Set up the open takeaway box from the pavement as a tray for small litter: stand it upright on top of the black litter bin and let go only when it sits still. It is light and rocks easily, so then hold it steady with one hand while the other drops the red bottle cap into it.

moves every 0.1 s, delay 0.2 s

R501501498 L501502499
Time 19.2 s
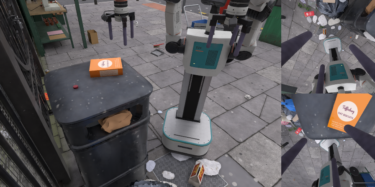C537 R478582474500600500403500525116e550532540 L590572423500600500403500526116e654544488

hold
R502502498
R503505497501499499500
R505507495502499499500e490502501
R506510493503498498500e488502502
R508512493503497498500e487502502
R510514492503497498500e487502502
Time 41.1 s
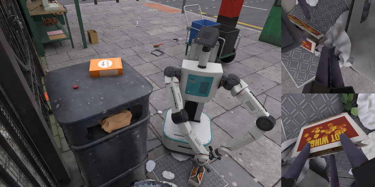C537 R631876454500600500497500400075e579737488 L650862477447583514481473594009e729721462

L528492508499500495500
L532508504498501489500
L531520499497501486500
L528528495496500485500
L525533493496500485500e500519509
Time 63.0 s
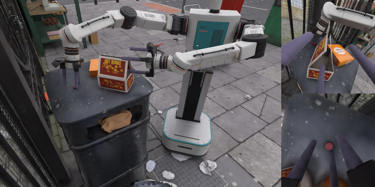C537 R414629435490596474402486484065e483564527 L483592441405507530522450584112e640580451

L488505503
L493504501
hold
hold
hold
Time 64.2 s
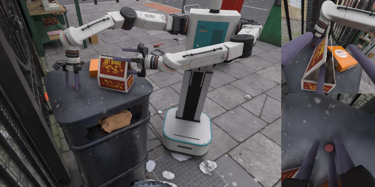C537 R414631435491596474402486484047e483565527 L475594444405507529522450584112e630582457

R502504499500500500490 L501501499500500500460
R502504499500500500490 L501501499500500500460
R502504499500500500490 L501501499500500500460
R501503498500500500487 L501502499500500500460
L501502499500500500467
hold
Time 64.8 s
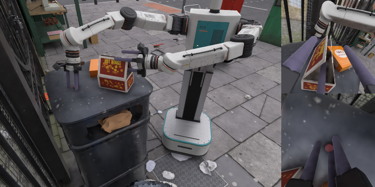C537 R414631435491596474402486484037e483565527 L475594444405507529522450584071e630582457

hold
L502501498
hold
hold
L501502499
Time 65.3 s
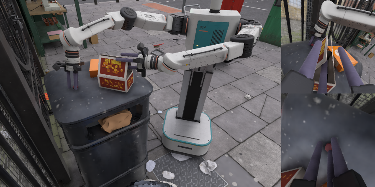C537 R414632434491596474402486484029e483566526 L475594444405507529522450584054e630582457

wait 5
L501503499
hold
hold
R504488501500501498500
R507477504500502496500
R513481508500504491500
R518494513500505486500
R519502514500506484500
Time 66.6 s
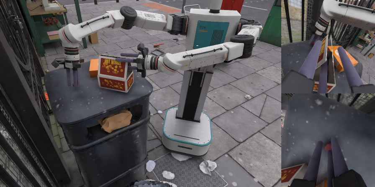C537 R415626435493596474402489486030e483564527 L475594443405507529522450584053e630582457

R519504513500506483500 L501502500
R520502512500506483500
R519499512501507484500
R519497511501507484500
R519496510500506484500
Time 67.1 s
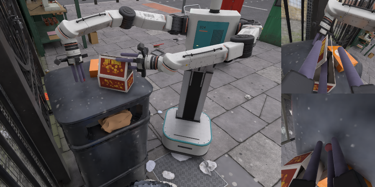C537 R424625442518594473402518497031e481565531 L475594444405507529522450584053e630582456

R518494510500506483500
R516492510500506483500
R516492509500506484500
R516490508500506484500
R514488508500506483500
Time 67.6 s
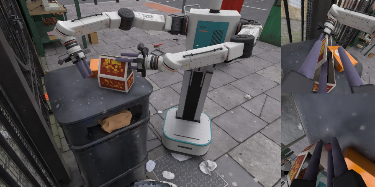C537 R432622448542585469412547509030e480568534 L475594444405507529522450584053e630582456

R513487507500506483500
R514486505500506484500
R514485505500506485500
R515485504500506485500
R515486502500506486500
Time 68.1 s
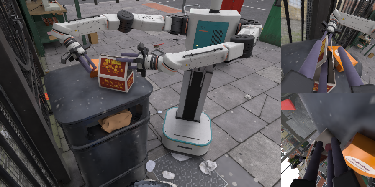C537 R438614452562569462432571518029e479572535 L475594444405507529522450584053e630582456

R515487501500505488500
R515488500499504490500
R514490499500503492500
R511492499500503493500e497508506
R508496499
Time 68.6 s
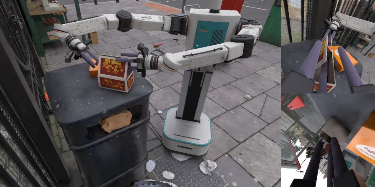C537 R444606453573552455454585524029e476572542 L475594444405507529522450584053e630582456

hold
R504500499500500499500
hold
hold
hold
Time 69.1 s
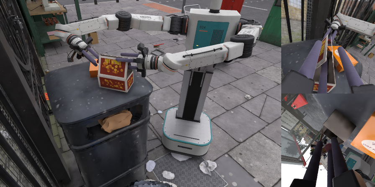C537 R446603453575547453461588525029e475574545 L475594444405507529522450584053e630582456

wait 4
R510506494
R516511490
R517511490
R515509491
R513507492
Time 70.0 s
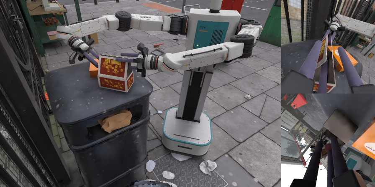C537 R449605451575547453460588525029e475574547 L475594444405507529522450584053e630582456

R510506494
R506504497
hold
R502501499
hold
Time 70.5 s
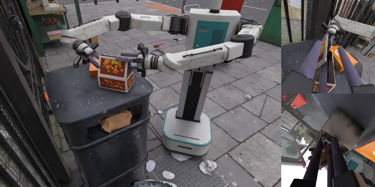C537 R455609448575547453460588525029e475574549 L475594444405507529522450584053e630582456

R502501499500500501510
R502501499500500501508
hold
hold
hold
hold
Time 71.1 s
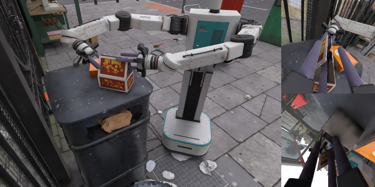C537 R454609448574547453460588525039e475574549 L475594444405507529522450584053e630582456

R501500500
R492494506
R482488513501500500500
R479487518504500505500
R481488520506500509500
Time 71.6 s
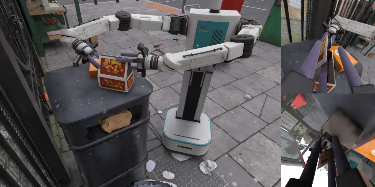C537 R452607449575547453460588525038e475574549 L475594444405507529522450584053e630582456

R484488519507500511500
R486491517507500511500
R488492515507499510500
R491494512506499508500
R497497506504500505500
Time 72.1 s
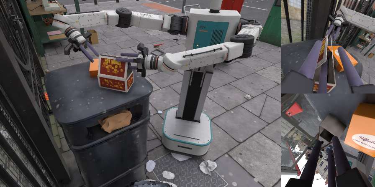C537 R440600459566562458447578533038e476568548 L475594444405507529522450584053e630582456

hold
hold
hold
L501502499500500500540
L501502499500500500540
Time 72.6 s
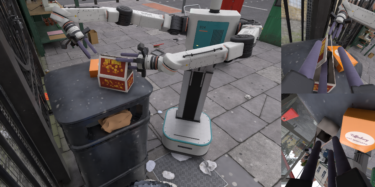C537 R437598463561570462441572537038e477566547 L475594444405507529522450584053e630582456

L501502499500500500540
L501502499500500500540
L502501498500500500540
hold
R504501500
hold
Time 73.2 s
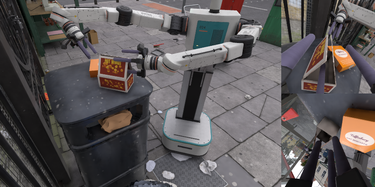C537 R437598463561570462441572537038e477565547 L475595444405507529522450584110e630582456

L509498497
L523495493
L535491487
L542490485
L542490486
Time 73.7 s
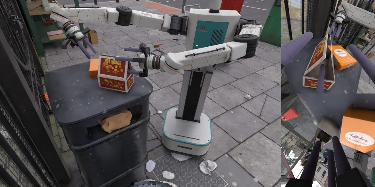C537 R437598463561570462441572537038e477566547 L479593443405507529522451584112e636581453

L538490488
L532492489
L527494490
L519496493
L510499496
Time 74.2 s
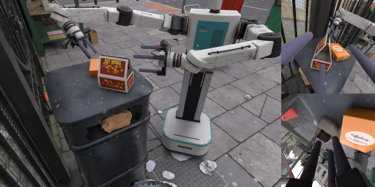C537 R437598463561570462441572537038e477566547 L500587436404507529522451584112e657576445

hold
hold
hold
hold
hold
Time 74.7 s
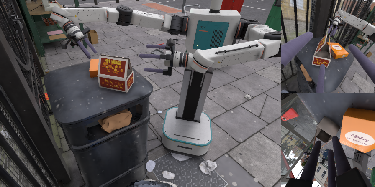C537 R437598463561570462441572537038e477566547 L505586435405507529522451584112e662575444

L501500498
hold
hold
hold
hold
hold
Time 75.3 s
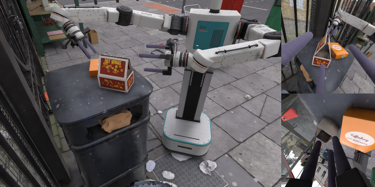C537 R437598463561570462441572537038e477566547 L505586435405507529522451584112e661574444

hold
hold
hold
hold
hold
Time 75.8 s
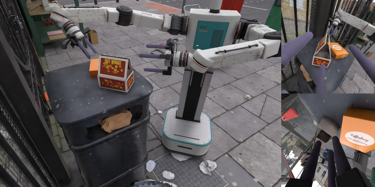C537 R437598463561570462441572537038e477566547 L505586435405507529522451584112e661574444

done
